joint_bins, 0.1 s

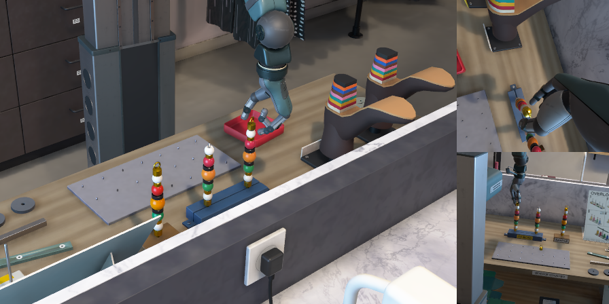R joints 1 75 60 45 -42, 636 -20 199, -46 -39 -80, 60 52 -60, 20, tips 15 23 124, 15 71 125, 6 43 74. Torso joints 936. Base. Camera 1838 -828 1048, -72 44 -54, 50 86 4

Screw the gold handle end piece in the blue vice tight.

126 124 136 123 87 53 128 128 128 128 128 128 128 128 128 128 128 128 128
